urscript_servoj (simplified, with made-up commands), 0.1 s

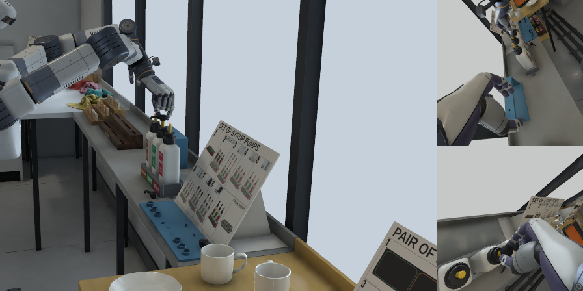R joints 120 2 -113 77 91 -95 117, 597 -7 248, 0 0 -100, 64 -76 0, 9, tips 18 30 124, 15 64 125, 6 45 63, -10 43 56, -22 42 51. L joints 114 51 -103 54 134 -92 -70, 601 385 304, 0 0 -100, -24 97 0, 52, tips 15 -13 124, 23 -81 126, 6 -81 125, -10 -40 66, -21 -39 59. Torso joints 633. Base. Camera 36 -1906 659, 36 90 -25, 93 -37 4
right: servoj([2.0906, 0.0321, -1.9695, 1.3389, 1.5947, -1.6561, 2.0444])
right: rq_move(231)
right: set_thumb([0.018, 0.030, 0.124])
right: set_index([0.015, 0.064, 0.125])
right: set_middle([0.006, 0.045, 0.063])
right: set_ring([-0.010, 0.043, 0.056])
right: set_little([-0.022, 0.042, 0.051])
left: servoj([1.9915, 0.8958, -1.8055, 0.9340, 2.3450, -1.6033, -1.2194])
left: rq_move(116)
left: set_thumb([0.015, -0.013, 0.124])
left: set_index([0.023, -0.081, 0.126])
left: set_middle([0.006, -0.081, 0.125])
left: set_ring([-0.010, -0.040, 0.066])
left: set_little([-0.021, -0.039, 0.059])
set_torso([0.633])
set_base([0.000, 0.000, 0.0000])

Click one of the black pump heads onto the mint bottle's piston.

right: rq_move(255)
right: set_thumb([0.019, 0.054, 0.116])
right: set_index([0.019, 0.041, 0.116])
left: set_index([0.023, -0.080, 0.126])
left: set_middle([0.005, -0.081, 0.125])
left: set_ring([-0.010, -0.040, 0.065])
left: set_little([-0.021, -0.040, 0.059])
set_base([0.000, 0.000, 0.0001])
